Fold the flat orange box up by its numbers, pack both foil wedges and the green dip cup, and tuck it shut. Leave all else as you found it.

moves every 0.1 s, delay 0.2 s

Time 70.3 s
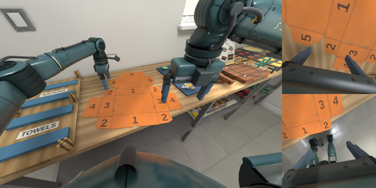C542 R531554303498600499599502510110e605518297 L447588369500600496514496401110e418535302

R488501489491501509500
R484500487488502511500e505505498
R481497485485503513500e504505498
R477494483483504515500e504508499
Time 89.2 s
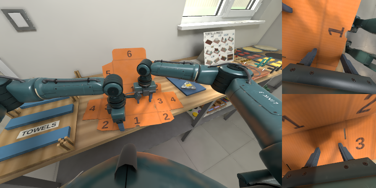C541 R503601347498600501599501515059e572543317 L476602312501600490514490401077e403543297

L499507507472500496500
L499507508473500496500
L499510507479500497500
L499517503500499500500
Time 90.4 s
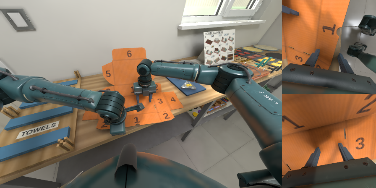C542 R503602346499600500599501515059e572543317 L477600306493591540513540409060e407535298

L498491519
L497486518
L498482514
L498481518
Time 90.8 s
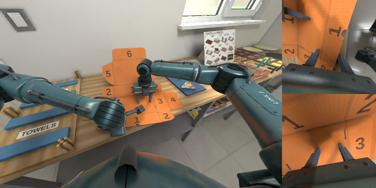C542 R503602346499600500599501515060e573543316 L476596310493589545512545412060e407533297

L498482521
L497484524
L496487527
L496492530
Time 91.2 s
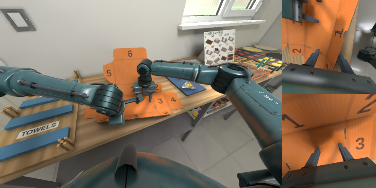C542 R503602347498600501599501514060e572543316 L475589317493589545512545412060e404529296

L496497532
L496503531
L496509529
L496513525e500504501
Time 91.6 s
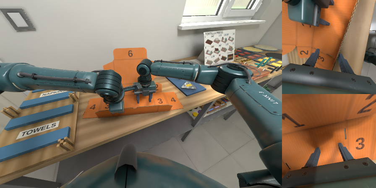C542 R503602347498600501599501514059e572543317 L474587329494589545512545412060e403529295

L496516521
L497513515
L498509508
L500499495
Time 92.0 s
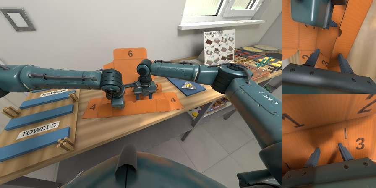C542 R503602347498600501599501514059e572543316 L472592336494589545513546412060e403531296

L502488479
L505486464
L507494454
L505500463
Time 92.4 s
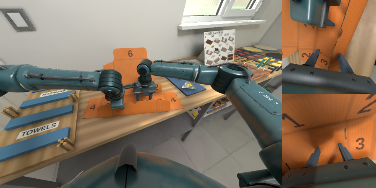C542 R503602347498600501599501514059e572543316 L474588328493589545513546412060e403529295

L502502482
hold
hold
hold
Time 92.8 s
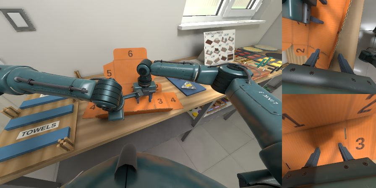C542 R503602347498600501599501514059e572543316 L475588318493589546513546412060e404529295

hold
hold
L501500502
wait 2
L499499499499498499460
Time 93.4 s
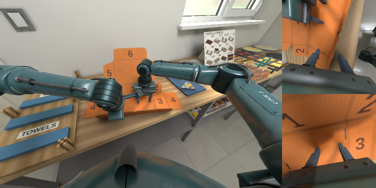C542 R503602347498600501599501514059e572543316 L475588319493589545513546412060e404529296

L494489495492489493460
L488480489485479486460e476494485
L479487480481473476460
L472500473480470467464
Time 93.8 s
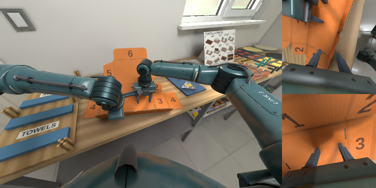C542 R503602346498600501599501514059e572543316 L473585317495592538525538411041e399528293

R501509499499499499500 L466511472479467463500
L466516476477465464500
L468519483475464466500
L470521491474464469500
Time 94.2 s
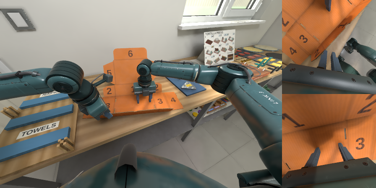C542 R503602347499600500599501514059e572543316 L462586306529595514570489430005e374540266

L477521497475465473500
L486520501478469478500
L493513502487482487500
L497505502495494496500
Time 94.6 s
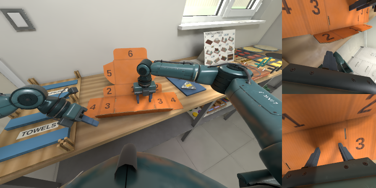C542 R503602347498600500599501514059e572543316 L451594302563578507578439485000e365545242

L500501501499499500500
hold
hold
L502504525497496497500
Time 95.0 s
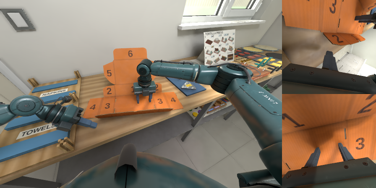C542 R503602347499600500599501514059e572543316 L450596302567573508574433498000e365545240

L504507548493492494500e509509537
L507500552494494495500e512507542
L511491542e512503536
L521488534e513501534
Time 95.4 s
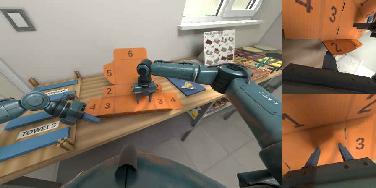C542 R503602347499600501599501514059e572544316 L451597314571570509570429507000e368548252

L530489526e516499535
L536495515
L537500505
L533504495
